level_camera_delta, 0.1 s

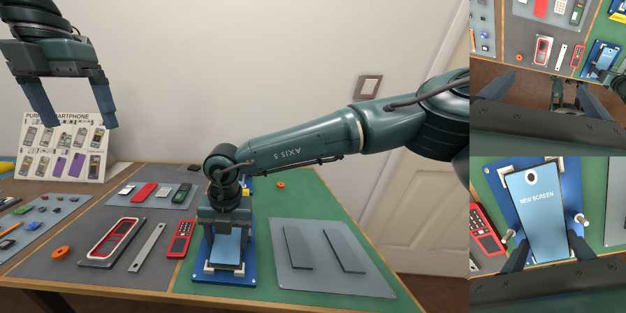R -19 340 252, 0 100 1, 100 0 -7, 69. L -287 64 291, 0 100 0, 100 0 -8, 110. Base. Camera 1208, 0 43 90, 100 0 0

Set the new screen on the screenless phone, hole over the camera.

R500501500500500500496 B500500500
